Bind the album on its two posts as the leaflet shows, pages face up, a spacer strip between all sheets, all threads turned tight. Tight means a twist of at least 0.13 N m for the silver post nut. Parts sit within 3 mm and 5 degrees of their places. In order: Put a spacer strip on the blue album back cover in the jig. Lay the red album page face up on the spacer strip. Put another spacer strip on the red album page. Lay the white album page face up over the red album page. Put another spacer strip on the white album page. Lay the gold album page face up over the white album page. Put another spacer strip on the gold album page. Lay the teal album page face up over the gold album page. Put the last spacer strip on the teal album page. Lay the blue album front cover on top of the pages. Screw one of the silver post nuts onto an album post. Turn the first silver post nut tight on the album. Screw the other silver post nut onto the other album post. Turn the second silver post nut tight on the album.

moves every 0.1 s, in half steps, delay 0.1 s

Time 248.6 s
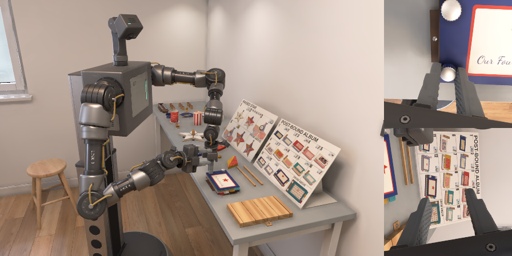C520 R521636528582516555508402517043e412652462 L524677567500600501501501400019e529568613

L500498500500616500500
Re500496500 L500500500498616500500e501506506
L500498500498618500500e501502504
L500498500500616500500
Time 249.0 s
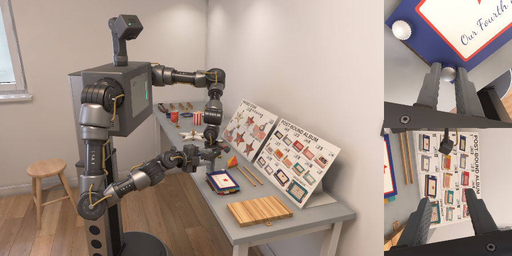C520 R521636528582516555508402517043e413652462 L524677567500600500430500429019e529568614

L500498500500618500500e500498498
L500498500500616500500e500498500
Re498500500 L498500500500616502500e501506506
L500500502500618500500e500500500
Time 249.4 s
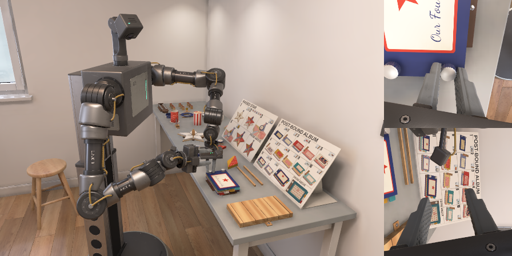C520 R521636528582516555508402517043e412652462 L524676567500600500400500500019e529568614

L500500502500618500500e500504502
L500498500500616500500
L498498500500616500500e500500500
L498498500500618500500
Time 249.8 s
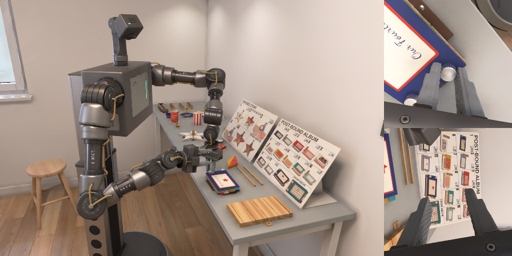C520 R521636528582516555508402517043e413652462 L524677567500600500430500571019e529568614

L498498500500616502500
L500498500500610502500
L500498500500572500500
L500498500500532500500
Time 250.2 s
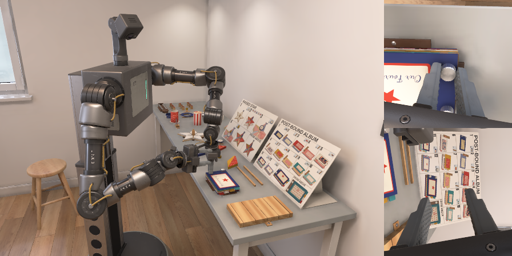C520 R521636528582516555508402517043e412652462 L524677567500600500497500600019e529565612

hold
hold
L500498500500500500510
L500498500500500500509
